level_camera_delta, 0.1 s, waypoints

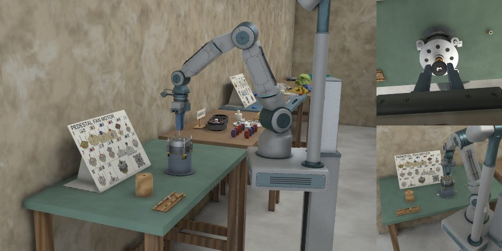R -34 416 1936, -1 100 0, 38 0 92, 29. Base. Camera 1450, 0 21 98, 100 -1 0

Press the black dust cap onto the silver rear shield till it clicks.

R500539499500498500471 B500500500
